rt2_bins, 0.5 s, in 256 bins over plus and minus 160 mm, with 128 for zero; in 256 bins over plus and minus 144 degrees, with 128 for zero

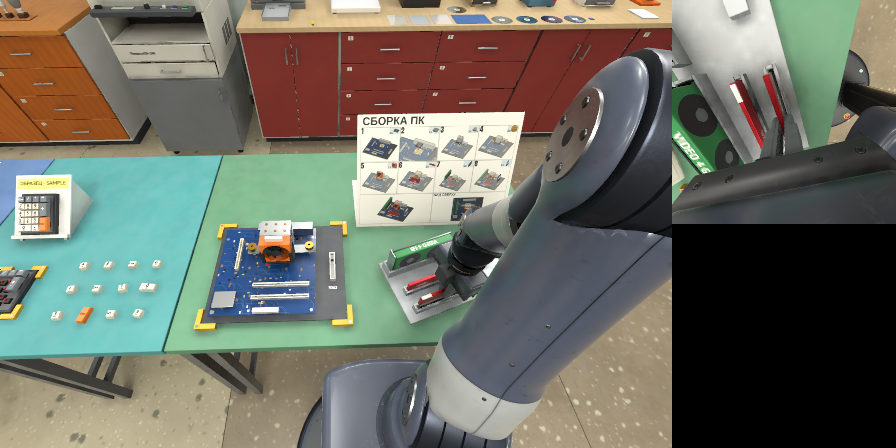R 316 -96 63, 0 -1 -100, -94 -35 0, 6. Base. Head 0 52. Camera 16 153 688, 62 0 -79, 0 -100 0

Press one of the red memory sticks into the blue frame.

0 133 192 152 128 128 124 255 128 128 128 128 128
